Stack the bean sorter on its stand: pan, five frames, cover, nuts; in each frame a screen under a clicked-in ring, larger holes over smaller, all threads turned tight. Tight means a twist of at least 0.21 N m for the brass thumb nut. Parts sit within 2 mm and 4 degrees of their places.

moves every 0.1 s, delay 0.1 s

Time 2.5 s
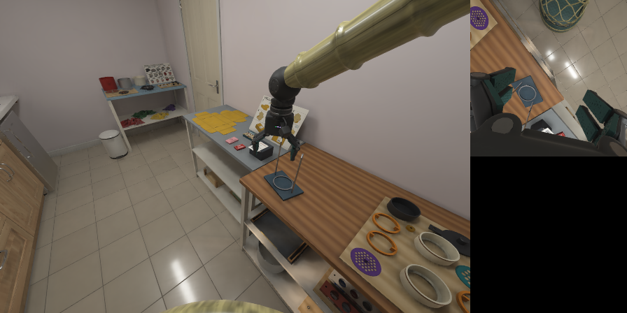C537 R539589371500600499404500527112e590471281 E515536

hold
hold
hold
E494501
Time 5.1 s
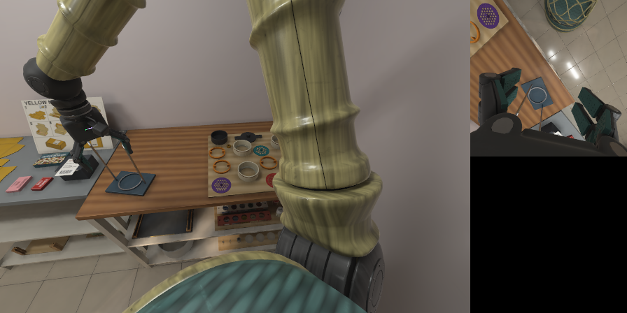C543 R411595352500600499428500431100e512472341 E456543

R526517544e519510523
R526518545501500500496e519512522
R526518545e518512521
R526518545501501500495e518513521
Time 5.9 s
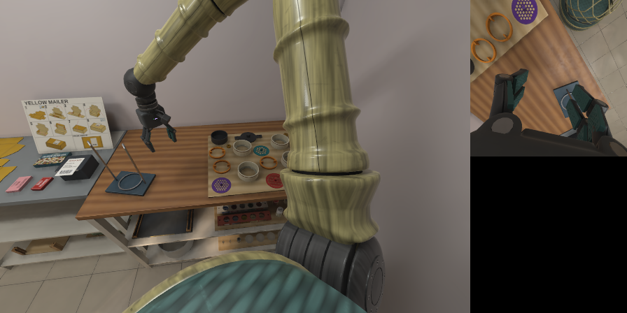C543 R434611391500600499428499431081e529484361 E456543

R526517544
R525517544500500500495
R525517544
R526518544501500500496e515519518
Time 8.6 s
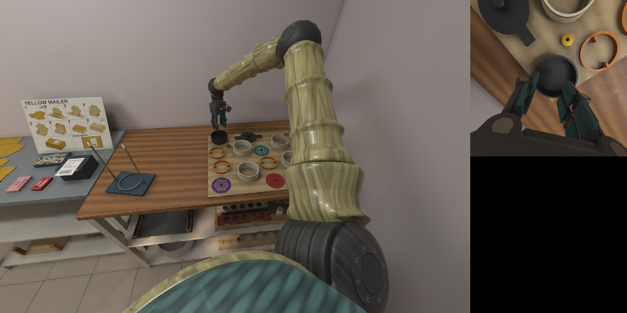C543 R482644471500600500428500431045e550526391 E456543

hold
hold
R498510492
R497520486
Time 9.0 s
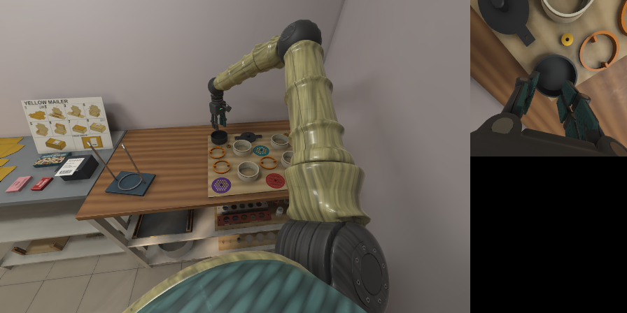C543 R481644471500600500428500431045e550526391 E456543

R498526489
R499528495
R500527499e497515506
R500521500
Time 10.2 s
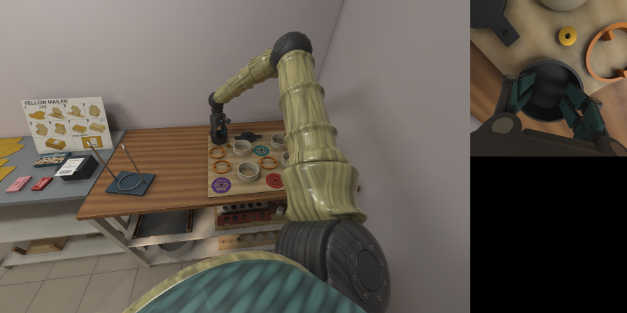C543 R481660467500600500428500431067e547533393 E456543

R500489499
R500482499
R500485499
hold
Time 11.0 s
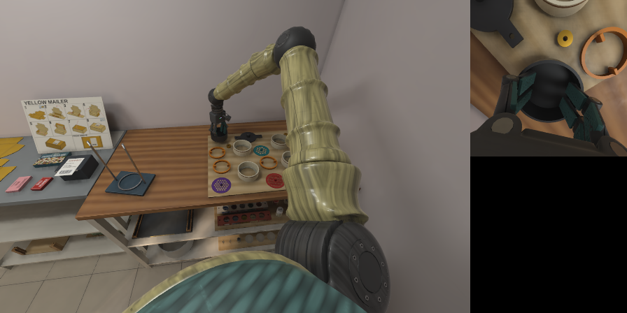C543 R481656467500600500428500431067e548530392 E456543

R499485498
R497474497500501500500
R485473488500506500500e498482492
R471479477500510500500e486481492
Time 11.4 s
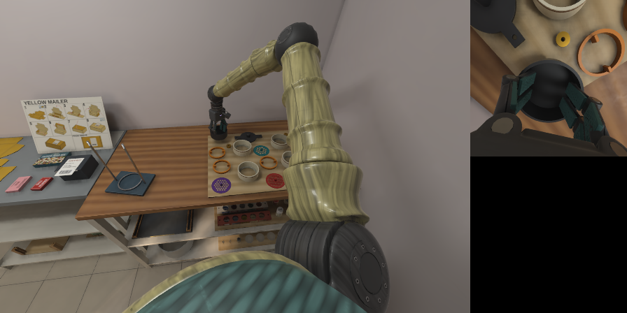C543 R480649466500600500426500433067e548525390 E456543

R461489471500513500500e474481492
R457496469500515500500e468483492
R458500468500515500500e465486492
R459500468500515500500e465487490
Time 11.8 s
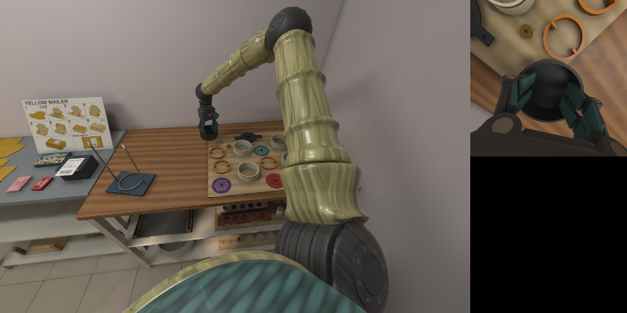C543 R463645454500600500414500449067e535518387 E456543

R458499468500515500500e464488489
R457499468500514500500
R458499468499514500500
R458500468499515501500
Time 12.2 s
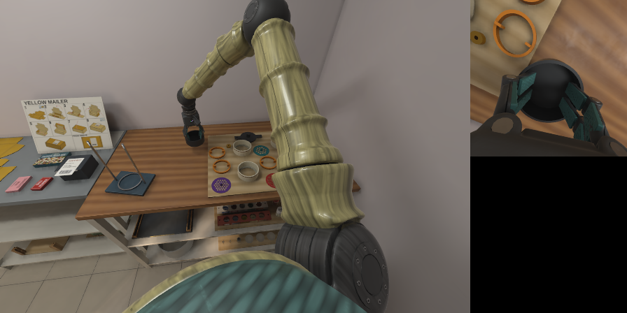C543 R444645440500600500405500470067e518512381 E456543

R458500468500515501500e463492486
R458499469500515500500e463494485
R457499470500514500500
R455500472500514500500
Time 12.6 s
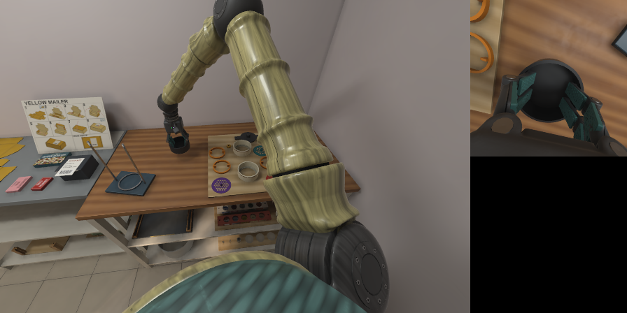C543 R426645427500600500400500493067e500509374 E456543

R453499477500513501500
R451499483500511501500e464509488
R451499496500508500500
R452500504499504500500
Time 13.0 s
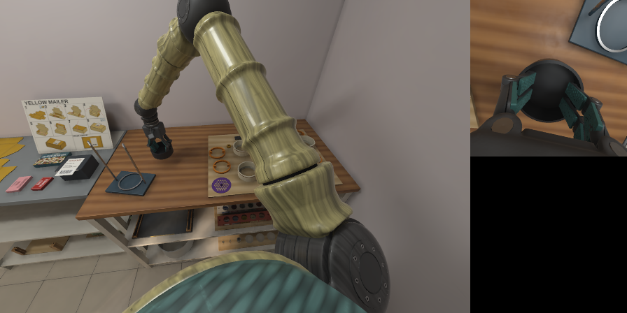C543 R405645419500600500401500511067e483513369 E456543

R452500496
R456500484
R466498477501500501500
R477498479
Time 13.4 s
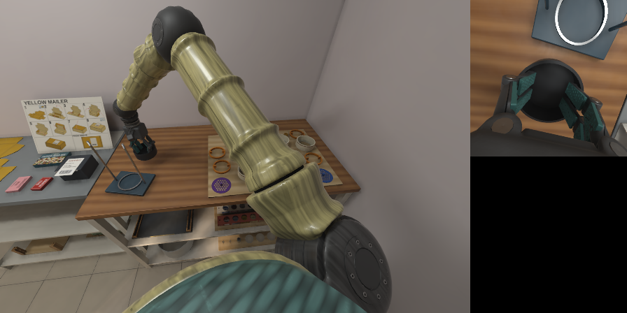C543 R385646415500600499401501513067e470520364 E456543

R490499488
R498500497
hold
hold
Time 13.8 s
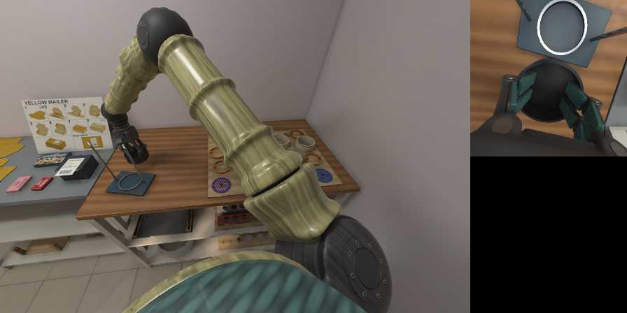C543 R381646411500600500401500513067e468519362 E456543

hold
hold
hold
R500500489e501496498
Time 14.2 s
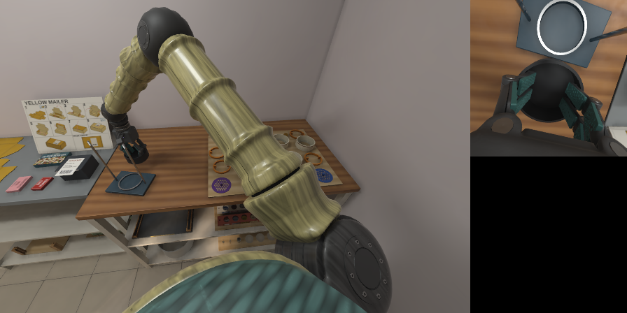C543 R381646411500600500401500513067e468519362 E456543

R500501478e499492494
R499506470e495491490
R497512467e491494488
R496516466e488497488
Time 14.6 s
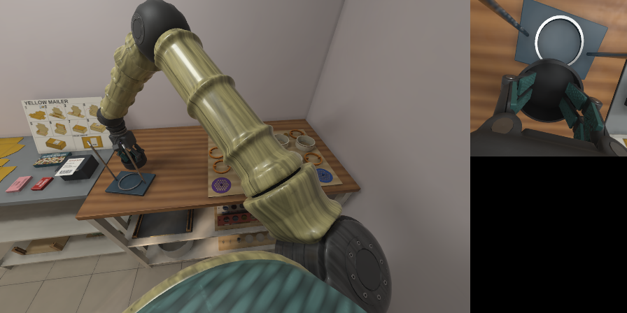C543 R380649400500600500401499513067e466516359 E456543

R496515466e488497488
R496510470e490496488
R497505477e493497491
R499501488
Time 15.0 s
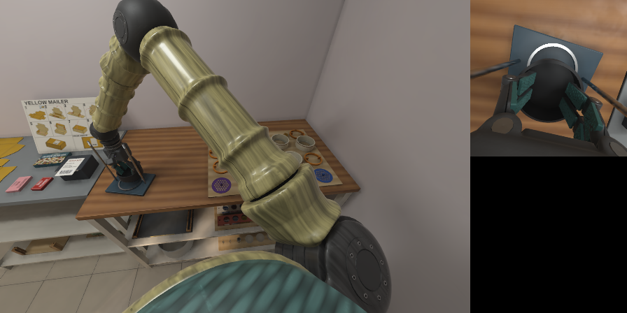C543 R379654387500600500401500513067e462515353 E456543

R500500496
hold
hold
hold
R500499500
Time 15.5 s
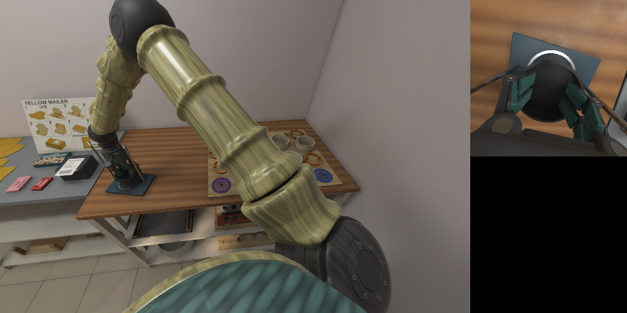C543 R379654386500600500401500513067e462514353 E456543

hold
R500499499
R499500493
R498502488
R498504491
R499506497
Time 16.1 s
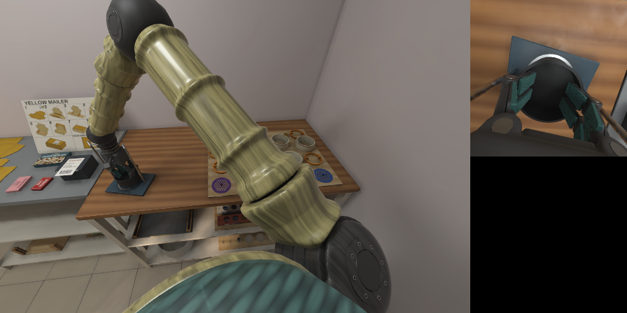C543 R378655383500600500401500513067e460514351 E456543

R500507500
R500506500
R500504500
R500503500
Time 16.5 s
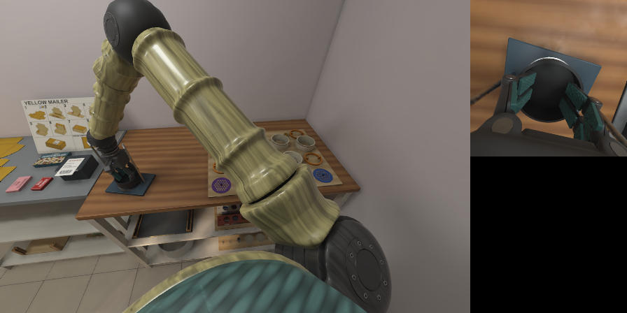C543 R378658382500600500401500513067e459516352 E456543

hold
hold
R500499499500500500490
R500499499500500500490
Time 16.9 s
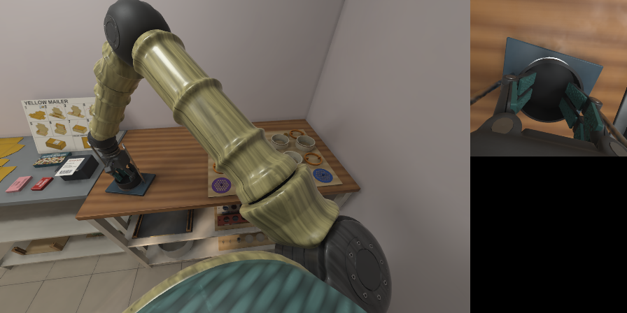C543 R378659383500600500401500513067e459516352 E456543

R500499500500500500490
R500500500
hold
hold
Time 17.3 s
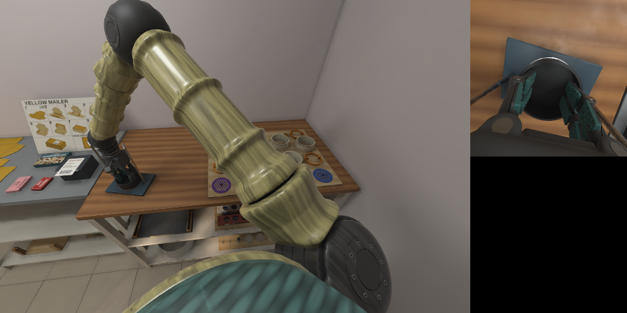C543 R378658383500600500401500513058e459516352 E456543

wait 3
R501500500
hold
hold
R500500500
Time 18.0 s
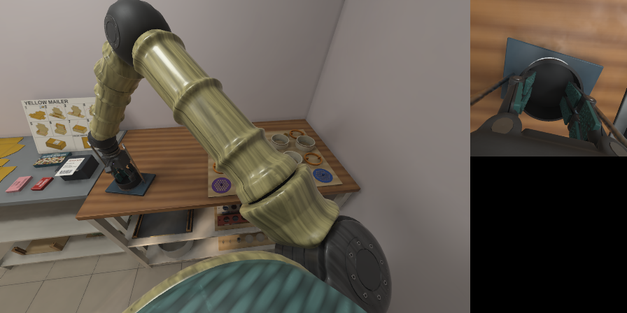C543 R378658383500600500401500513058e459516352 E456543

hold
R500498500500500500496
R500485500
R501474504
R503476522e513494509
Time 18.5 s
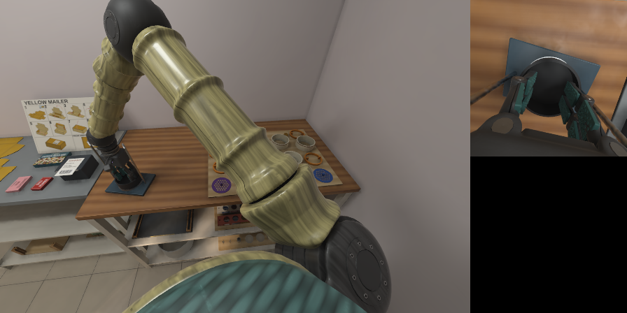C543 R378653384500600500401500513054e461513351 E456543

R505486541e515507520
R508496553e514516525
R511500554e513518524
R521499545e518510522
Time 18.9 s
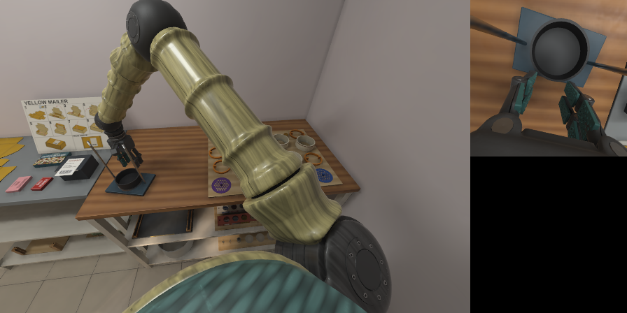C543 R382649404500600499401500513054e468518360 E456543

R533498533e524499518
R545499515501501500500e529485511
R552500499501502500497
R554499492500503500500
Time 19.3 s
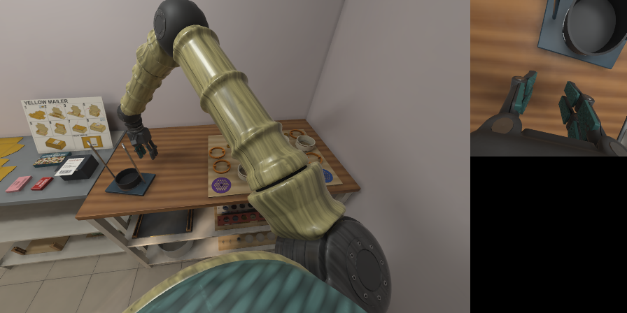C543 R400649412499600500401499515053e480512366 E456543

R555499491500505499496
R555501492500507499500
R555501494500508499500e530478500
R555500494500508499500e531480500
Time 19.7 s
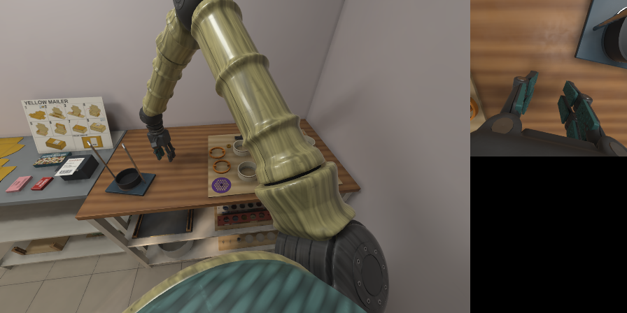C543 R424649409500600501403500524050e493502365 E456543

R555500493499509500500e529481497
R555500493499509500500e526482496
R555500494500509499496e526483496
R554500494500509499500
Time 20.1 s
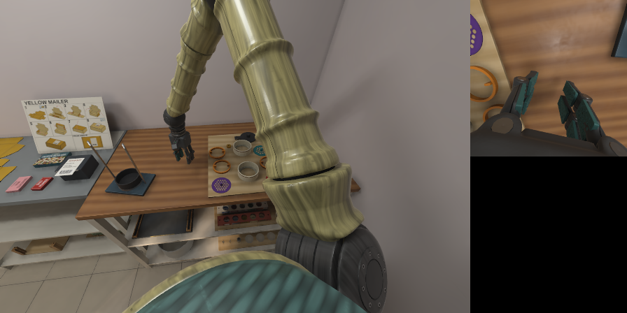C543 R449649406499600500407499537046e506493364 E456543

R555501493499509499500
R554500494499509499500
R555501494500509499500
R555501493500509499500e527489496
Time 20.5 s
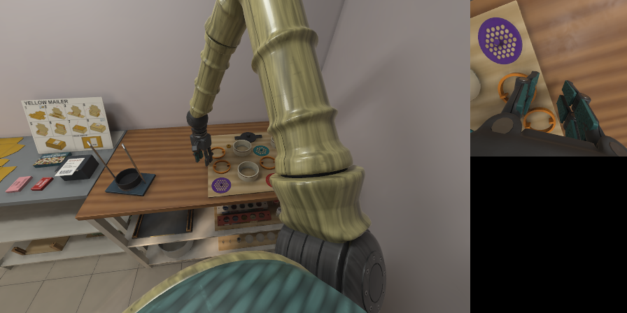C543 R473650403499600500413499549046e518487362 E456543

R555500493500509499496e529490496
R555500494500509499500
R555501494500509499500
R555501494500510499500
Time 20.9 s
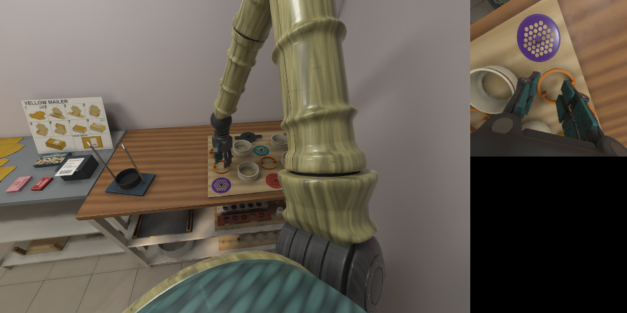C543 R497650400499600500421499561041e531483360 E456543

R555500494500510499500
R555500494500509499500
R555500494500509499496e534496496
R555500494500509499500e536497495
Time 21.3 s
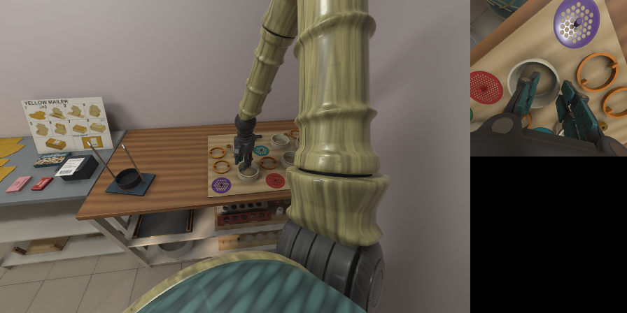C543 R522650397500600500431500572039e546481358 E456543

R555501495500509500497e532498494
R554501494500509499500e531498493
R555500494500509499500e532498492
R555500494500509499500e532499491
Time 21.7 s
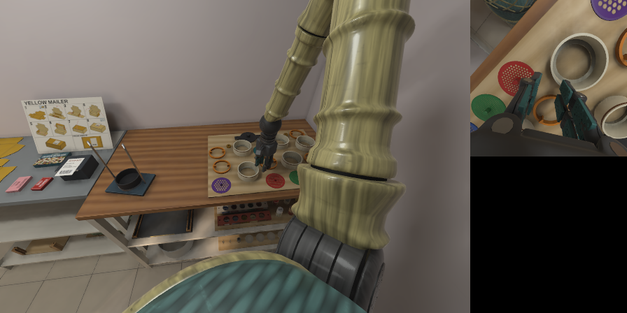C543 R546651394499600500441499581036e562480354 E456543

R555500495500509499500e532500490
R556500495500509499500
R556500495500509499496
R555501494500509499500
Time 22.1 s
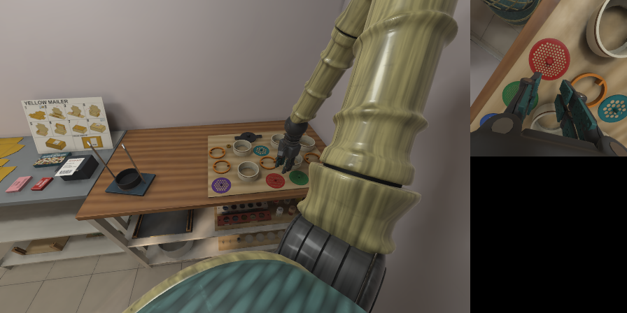C543 R570651392499600500453499588033e578481349 E456543

R552503495500509499500e517503494
R541509497500507499500e508506503
R526513498500504498500e507510509
R513510499500502498500e504507508
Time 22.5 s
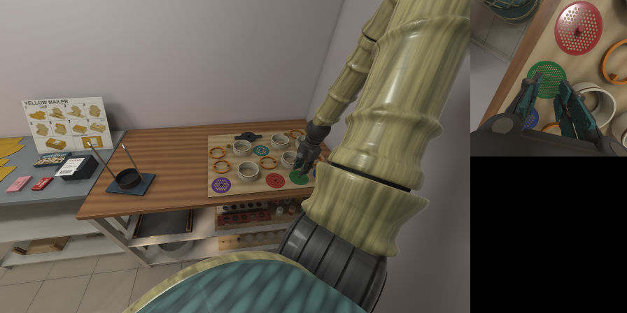C543 R588655390499600500462499593032e587484348 E456543

R505503500e498502504
Re496500501
hold
R498498499500500500500
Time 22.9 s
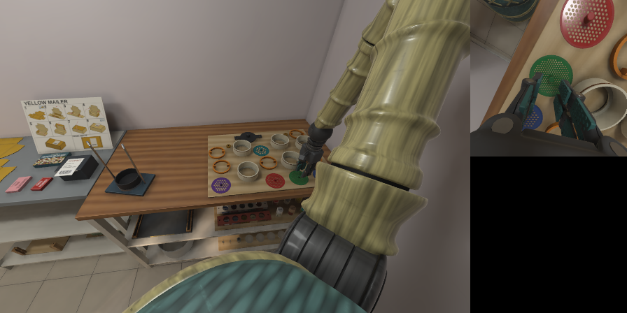C543 R589655390500600500463500593032e586484349 E456543

hold
R501505501
R502514502
R501519502
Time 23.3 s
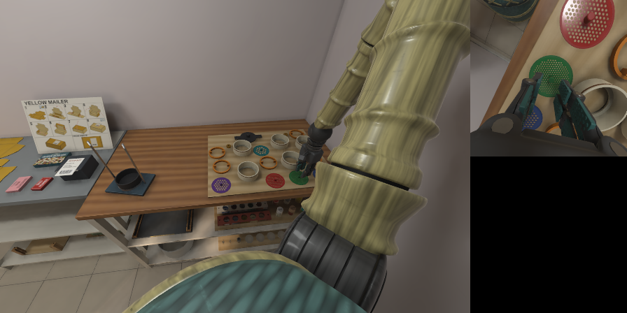C543 R590658390500600500463500593032e587486351 E456543

R500518501
R500512500
hold
hold
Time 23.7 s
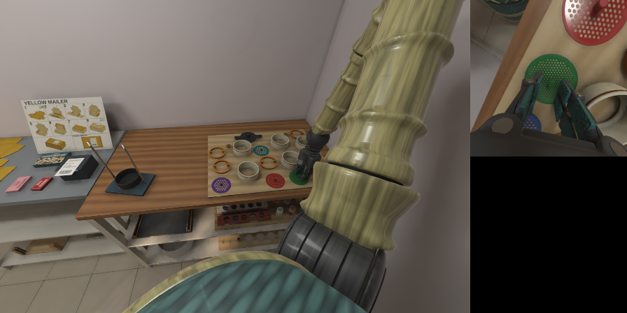C543 R590664390500600500463500593032e587491356 E456543

R499499500500500500490
R500500500500500500468
hold
hold
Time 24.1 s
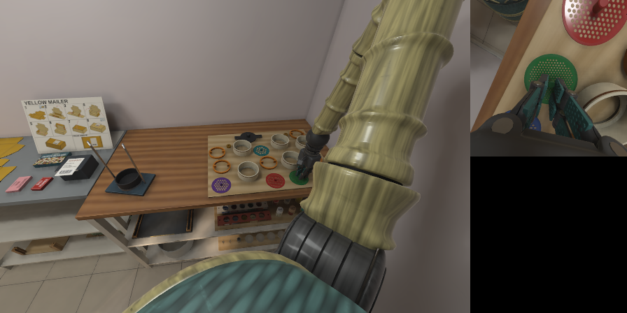C543 R590664390500600500463500593011e587491356 E456543

hold
hold
R499487499
R499475500
R499465504
